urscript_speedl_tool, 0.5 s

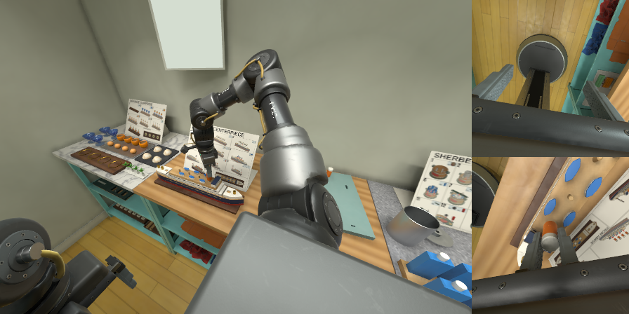R -124 474 544, 0 100 0, -37 0 93, 23. L -228 364 51, 0 100 0, 45 0 89, 110. Base. Head -63 35. Camera 632, 0 58 81, 100 0 0

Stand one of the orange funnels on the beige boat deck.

speedl(in_tool([-0.001, 0.002, 0.020, 0.00, 0.00, 0.00]), a=5) # right
rq_move(223) # right
speedl(in_tool([0.000, 0.000, 0.000, 0.00, 0.00, 0.00]), a=5) # left
rq_move(0) # left
set_base([0.000, 0.000, 0.000])
set_head([0.00, 0.00])
